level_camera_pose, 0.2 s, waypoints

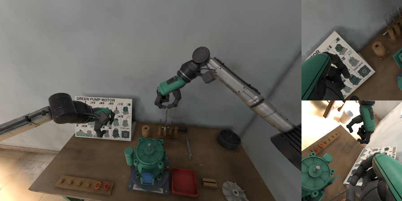R 63 285 355, 0 100 0, -100 0 -5, 0, tips 18 35 107, 19 55 108, 7 45 63, -11 43 56, -22 42 51. L -186 374 325, 1 100 1, -26 1 -97, 21, tips 17 -22 106, 17 -72 107, 7 -43 74, -10 -40 66, -21 -39 60. Base. Camera 691, 0 57 82, 100 0 0
R516571339500600500400500495000t500500500i500500500m500500500r500500500l500500500 L453593331501600501474501403021t500500500i500500500m500500500r500500500l500500500 B500500500

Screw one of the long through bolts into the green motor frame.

R513572335500600500402500481000t501505498i501494497 Lm500499499r500500499l501500499
